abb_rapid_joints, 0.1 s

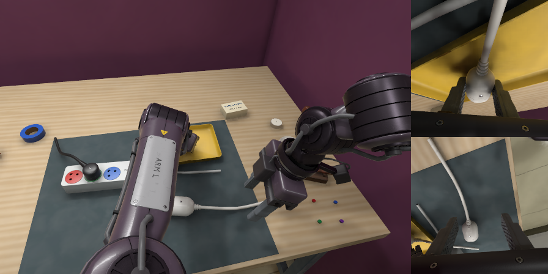R joints 127 24 -120 103 -47 24 109, 502 -4 131, 13 31 -94, -92 39 0, 62. L joints 90 5 -109 32 -40 16 82, 790 50 32, 50 -35 -79, 69 71 13, 36. Torso joints 606. Camera 306 199 570, 63 -29 -72, -37 -93 5
T_ROB_R: MoveAbsJ [126.7,23.7,-119.9,103.0,-47.5,24.4,109.1], vmax, fine, tool0;
T_ROB_R: g_MoveTo 61.5;
T_ROB_L: MoveAbsJ [89.6,5.2,-108.6,31.6,-40.3,16.4,82.4], vmax, fine, tool0;
T_ROB_L: g_MoveTo 36.3;
Set_torso [606.4];

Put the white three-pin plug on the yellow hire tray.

T_ROB_L: MoveAbsJ [89.4,5.6,-108.3,32.1,-39.9,16.1,82.4], vmax, fine, tool0;
T_ROB_L: g_MoveTo 50.3;
